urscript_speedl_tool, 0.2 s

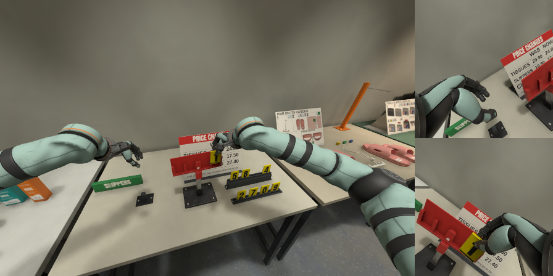R 36 325 437, -28 95 15, -24 -22 95, 0, tips 13 33 104, 20 47 105, 5 45 106. L -247 326 381, 31 94 15, 25 7 -97, 26, tips 13 -20 105, 20 -59 105, 5 -58 105. Base. Camera 628, 0 52 86, 100 0 0

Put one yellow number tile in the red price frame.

speedl(in_tool([0.235, -0.029, 0.001, 0.00, 0.00, 0.00]), a=5) # right
rq_move(255) # right
set_thumb([0.000, 0.000, 0.000]) # right
set_index([0.000, 0.000, 0.000]) # right
set_middle([0.000, 0.000, 0.000]) # right
speedl(in_tool([0.000, 0.000, 0.000, 0.00, 0.00, 0.00]), a=5) # left
rq_move(173) # left
set_thumb([0.000, 0.000, 0.000]) # left
set_index([0.000, 0.000, 0.000]) # left
set_middle([0.000, 0.000, 0.000]) # left
set_base([0.000, 0.000, 0.00])
